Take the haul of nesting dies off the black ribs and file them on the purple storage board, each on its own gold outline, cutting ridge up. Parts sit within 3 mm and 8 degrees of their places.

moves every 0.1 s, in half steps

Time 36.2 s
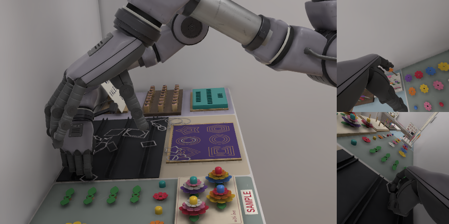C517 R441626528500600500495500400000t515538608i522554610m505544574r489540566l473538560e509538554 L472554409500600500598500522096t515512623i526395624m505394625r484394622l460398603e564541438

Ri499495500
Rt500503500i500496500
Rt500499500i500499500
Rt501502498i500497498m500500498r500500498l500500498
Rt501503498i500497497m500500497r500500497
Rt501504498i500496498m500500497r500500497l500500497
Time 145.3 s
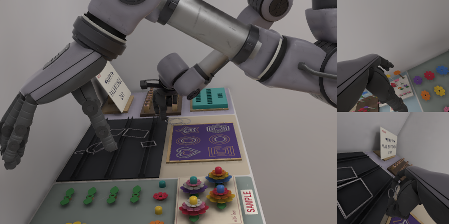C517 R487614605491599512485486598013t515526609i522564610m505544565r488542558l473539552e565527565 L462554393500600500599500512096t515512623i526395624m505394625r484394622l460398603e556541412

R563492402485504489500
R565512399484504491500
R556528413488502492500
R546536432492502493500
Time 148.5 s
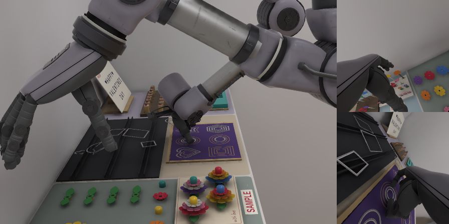C517 R506624577529595512489491599018t515523609i523569610m505544569r489541561l473538556e564536540 L462554393500600500599500512096t515512623i526395624m505394625r484394622l460398603e556541412

Rt500501499m500500505r500499505l500499504
Rm500499504
Rr500500502l500500502
hold
hold
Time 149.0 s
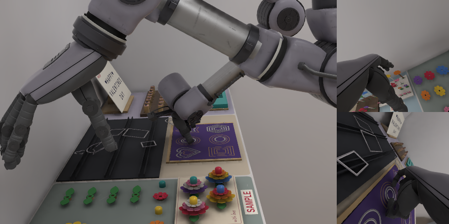C517 R506624577529595512489491599017t515524608i523569610m505543574r489540566l473538559e564536540 L462554393500600500599500512096t515512623i526395624m505394625r484394622l460398603e556541412

R500490500
R498478506499502502500
R495468524497512503500
R490462547496526505500t500501500i500498500
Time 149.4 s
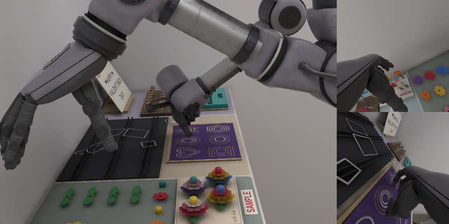C517 R505619580527596509496492600017t515524608i523569610m505543574r489540566l473538559e565535543 L462554392500600500599500512096t515512623i526395624m505394625r484394622l460398603e556541412

R484468579494538506500t500505500i499495500
R480480600493544508500t500508500i499492500
R477492610493544508500t500510500i499490500
R477504608495542509500t500508500i499495500
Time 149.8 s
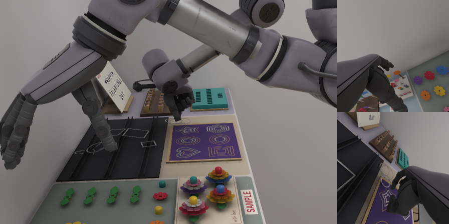C517 R501615602522598496528498596003t515533608i522559610m505543574r489540566l473538559e557531563 L462554393500600500599500512096t515512623i526395624m505394625r484394622l460398603e556541412

R481514595498534508500t500498500i500499499
R484518579498526506500t501497499i500497498m500500499r500500499l500500499
R490516551499516504500t500496500i500498500m500500501r500500501l500500501
R495512530499508502500t500502501m500500501r500500501l500500501
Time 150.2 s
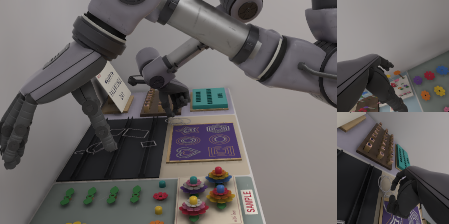C517 R498619617516598491544501590004t515531608i522557609m505543574r489540566l473538560e545529572 L462554393500600500599500512096t515512623i526395624m505394625r484394622l460398603e556541412

R500508515t500501501i500501501
Rt501504499i500498499m500500499r500500499l500500499
Rt500502500i500499500m500501500
R501500498t500501500
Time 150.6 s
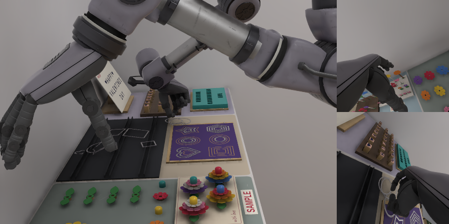C517 R498620618516598491545501589001t516534608i522556609m505544574r489540566l473538559e544529573 L462554393500600500599500512096t515512623i526395624m505394625r484394622l460398603e556541412

Rt500503499i500498499m500500499r500500499l500500499
Rt499500500i500501500m500499500r500500501l500500501
R495504503t500501500r500500501l500500501
R490510505i500501501m500500501
R488516505
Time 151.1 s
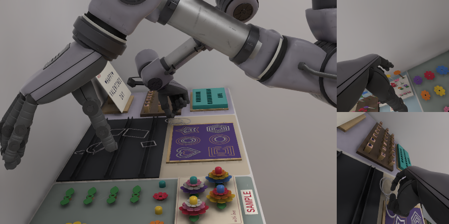C517 R497621618516598491545501589000t515535608i522557609m505543574r489540566l473538560e542529572 L462554393500600500599500512096t515512623i526395624m505394625r484394622l460398603e556541412

R491518503t500501500
R496516501
R496514499
R498512499
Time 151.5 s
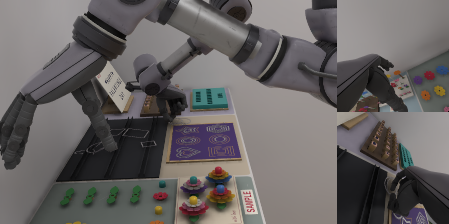C517 R495624619516598491545501589000t516536608i522557610m505543575r489540566l473538560e538531569 L462554393500600500599500512096t515512623i526395624m505394625r484394622l460398603e556541412

R499508502
R499504502
R500502500499500502500
hold
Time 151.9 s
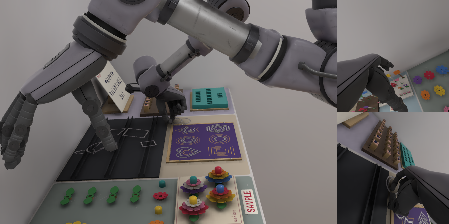C517 R495626619516598490545502589000t516536608i522556610m505543575r489540566l473538560e537531569 L462554393500600500599500512096t515512623i526395624m505394625r484394622l460398603e556541412

hold
Rt500503500i500496500
Rt500504500i500495500
Rt500504500i500495500
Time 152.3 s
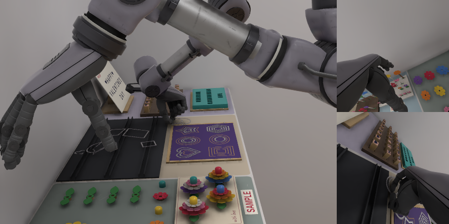C517 R495626619516598490545502589000t516539608i521553610m505543575r489540566l473538560e537531569 L462554393500600500599500512096t515512623i526395624m505394625r484394622l460398603e556541412

R500500500t500504500i500496499
Rt500499500i500499499
Rt501502498i500497497m500500498r500500499l500500499
Rt501503497i500496497m500500497r500500497l500500497
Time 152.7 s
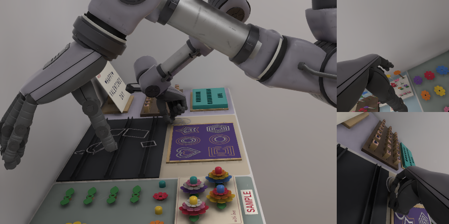C517 R495626619516598490545502589000t515539608i521552609m505543574r489540566l473538560e537531569 L462554393500600500599500512096t515512623i526395624m505394625r484394622l460398603e556541412

Rm500500497
Rm500500497r500500497l500500497
R500496500m500500497r500500497l500500498
R500486500m500500497r500500497l500500498
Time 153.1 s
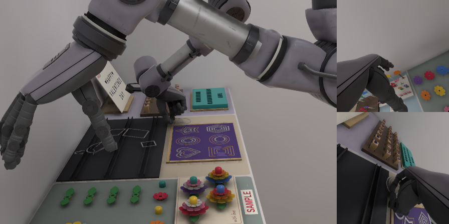C517 R495625619516598490545502589000t515539608i521551609m505544570r489540563l473538556e537531569 L462554393500600500599500512096t515512623i526395624m505394625r484394622l460398603e556541412

R501472498
R502458494m500500497r500501497l500501498
R506448473501500498500
R512446441499498496500
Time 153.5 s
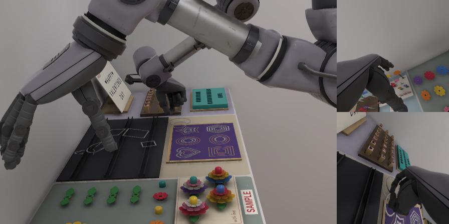C517 R496616616516598491545501590000t515539608i521552609m505544566r488541558l473538554e544528573 L462554393500600500599500512096t515512623i526395624m505394625r484394622l460398603e556541412

R516458409t501504499m500501498r500501499l500501499
R520476387499498496500
R522496379499498496500
R524514375497500495500
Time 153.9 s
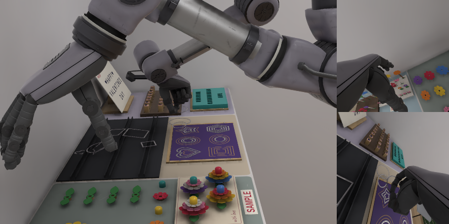C517 R500610593519598491543500590000t515539608i521552609m505545565r488542558l472539553e555531564 L462554393500600500599500512096t515512623i526395624m505394625r484394622l460398603e556541412

R521526389497500495500
R516532407
R512530435
R507526458
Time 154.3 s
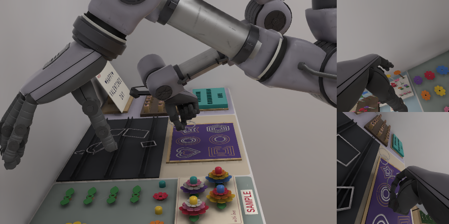C517 R504616573521597490543500590000t515539609i521552609m505545565r488542558l472539553e557537545 L462554392500600500599500512096t515512623i526395624m505394625r484394622l460398603e556541413

R503516478
R503506490501500498500
hold
hold
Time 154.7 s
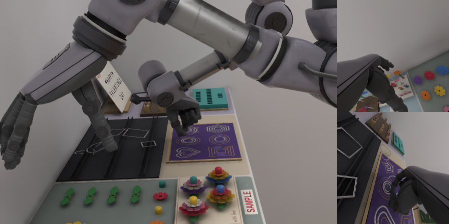C517 R504618570522597491543499590000t515539609i521552609m505545565r488542558l472539553e557537542 L462554393500600500599500512096t515512623i526395624m505394625r484394622l460398603e556541412

R499506502493500502500
R501510502488500505500
R501512502486500504500
R502514501486500504500
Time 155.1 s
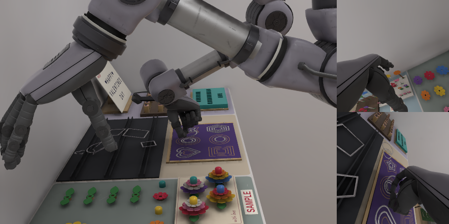C517 R504620570520597484543506590000t515539609i521552609m505545565r488542558l472539553e558537545 L462554393500600500599500512096t515512623i526395624m505394625r484394622l460398603e556541412

R500514500
R502512501
R499510498
R500508500t501503498
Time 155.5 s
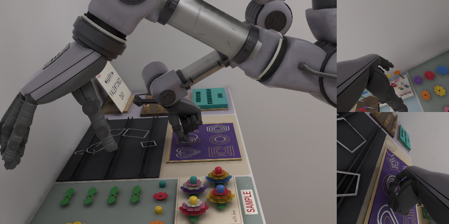C517 R504623570518596481542510590000t515539609i521552609m505545565r488542558l472539553e557537545 L462554393500600500599500512096t515512623i526395624m505394625r484394622l460398603e556541412

Rt500501500i500499500
Rt500499500i500501500
R500500500
Rt500497500i500504500m500499503r500499502l500499502
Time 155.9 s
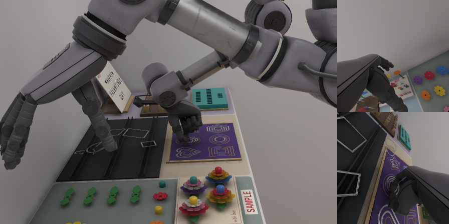C517 R504624570518596481542510590000t515538609i521552609m505545565r488542558l472539553e557537545 L462554393500600500599500512096t515512623i526395624m505394625r484394622l460398603e556541412

Rt500494500i501507500m500499505r500499505l500499504
Ri501507500m500499507r500499506l500499505
Rm500500506r500499505l500499504
Rr500499503
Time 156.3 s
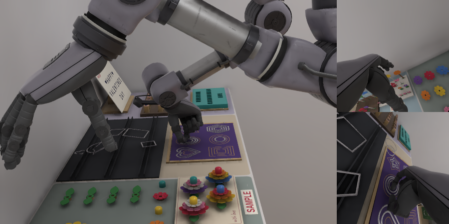C517 R505624570518596481542510590003t515533609i522560609m505543572r489540564l473538558e557537545 L462554393500600500599500512096t515512623i526395624m505394625r484394622l460398603e556541412

Rm500500502r500500502l500500502
Rm500500501l500500501
Rr500500501
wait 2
R499488502500502500500
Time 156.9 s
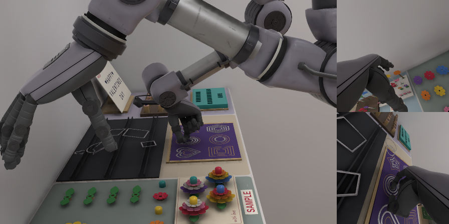C517 R505623570518596481543510590004t515532609i522560609m505543574r489540566l473538559e557537545 L462554393500600500599500512096t515512623i526395624m505394625r484394622l460398603e556541412

R500476508500506500500
R501468532503522497500
R503464559506542495500t500502500i500499500
R502472590508558494500t500501500
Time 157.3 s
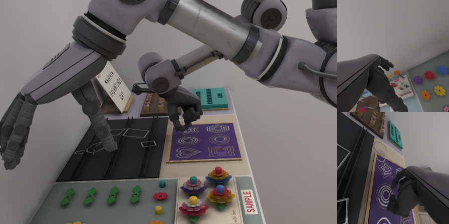C517 R505617579515597480562506578003t515533609i522560609m505543574r489540566l473538559e556535554 L462554392500600500599500512096t515512623i526395624m505394625r484394622l460398603e556541412

R503484614507568492500t501503499i500497499m500500499r500500499l500500499
R502496622505564491500t500501500i500499500m500500501r500500501l500500501
R504506625505560491500r500500501l500500501
R503514606504548493500t500502499i500498499m500500499r500500499l500500499
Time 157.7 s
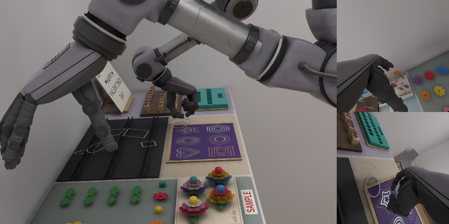C517 R506617605512597477591499541001t516535608i522558609m505543575r489540567l473538560e543527575 L462554393500600500599500512096t515512623i526395624m505394625r484394622l460398603e556541412

R501518584504536495500t500501500i500499500m500500499r500500499l500500499
R503516553501520496500t500502499i500498499
R501514530501510498500t500500501i500500501m500500501r500500501l500500501
R500508513502504499500t500501500i500499500r500500501
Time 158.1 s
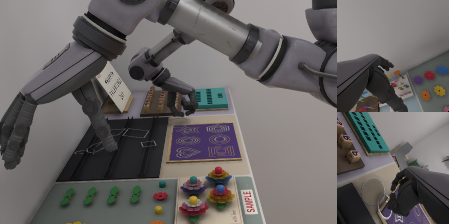C517 R506620616510597476596496527000t516536608i522557609m505543574r489540566l473538559e528526577 L462554393500600500599500512096t515512623i526395624m505394625r484394622l460398603e556541412

R501502502t501503499i500497499m500500497r500501498l500500498
Rt500500501i500500501m500500501r500501500l500499500
Rt500499500m500500501r500500501l500500501
R498502499500498500500i500502501l500500501
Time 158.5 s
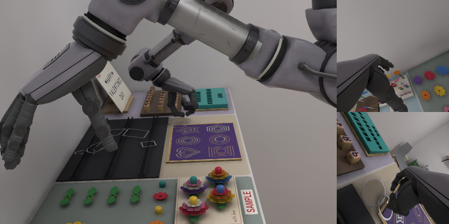C517 R506620616511597477596496527000t516537608i522556610m505543574r489540566l473537560e527526576 L462554393500600500599500512096t515512623i526395624m505394625r484394622l460398603e556541412

R498508501500496500500t500499500
R499514504500494500500
R499516502
R500514500500498500500
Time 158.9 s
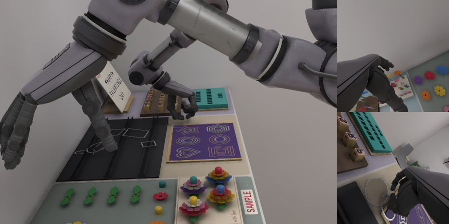C517 R506623617511597477595496530000t516536608i522557610m505543574r489540566l473537559e524527574 L462554393500600500599500512096t515512623i526395624m505394625r484394622l460398603e556541412

R500512500
R500510500
R498508499
R500506500
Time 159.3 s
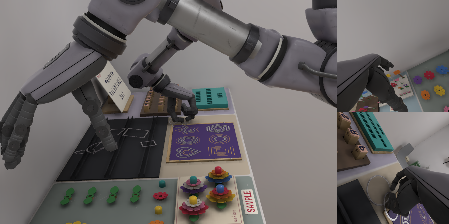C517 R506625617511597477595496530000t516536608i522557610m505543574r489540566l473537559e520528572 L462554393500600500599500512096t515512623i526395624m505394625r484394622l460398603e556541412

hold
hold
R500500500t500502500i500498500
Rt500505500i500495500
hold
